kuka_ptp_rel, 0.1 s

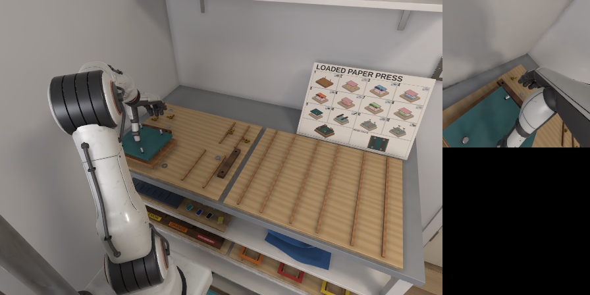R joints -41 14 103 -37 37 33, 560 391 87, -1 -2 -100, 95 31 -1, 136, tips 21 -27 169, 30 160 170, 6 160 171, -17 161 166, -40 158 138. Torso joints 444. Base. Camera -103 -316 742, 66 36 -66, 44 -90 -5

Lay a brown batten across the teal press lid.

PTP_REL {A1 1.41, A2 2.11, A3 -2.98, A4 7.02, A5 -0.86, A6 -10.35}
